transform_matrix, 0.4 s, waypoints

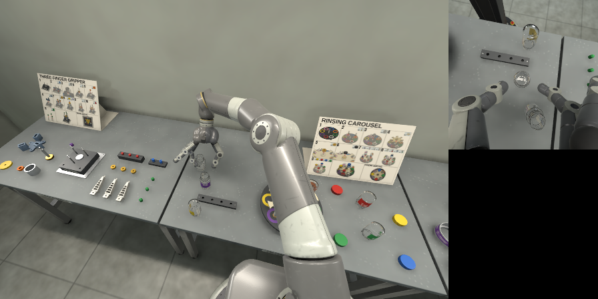R 525 401 145, -50 -5 -87, -15 99 3, 60, tips 0 -43 176, 30 125 157, 0 40 178, -30 125 157. Base. Camera 16 176 855, 64 17 -75, 25 -97 0
matrix: -0.856 -0.148 -0.496 0.525 -0.142 0.989 -0.049 0.401 0.497 0.029 -0.867 0.145; gripper: 0.060; thumb: 0.000 -0.043 0.176; index: 0.030 0.125 0.157; middle: 0.000 0.040 0.178; ring: -0.030 0.125 0.157
base: 0.000 0.000 0.000

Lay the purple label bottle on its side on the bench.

matrix: -0.855 -0.147 -0.497 0.503 -0.143 0.989 -0.048 0.398 0.498 0.030 -0.867 0.093; gripper: 0.044; thumb: 0.000 -0.034 0.176; middle: 0.000 0.032 0.178; ring: -0.030 0.124 0.157
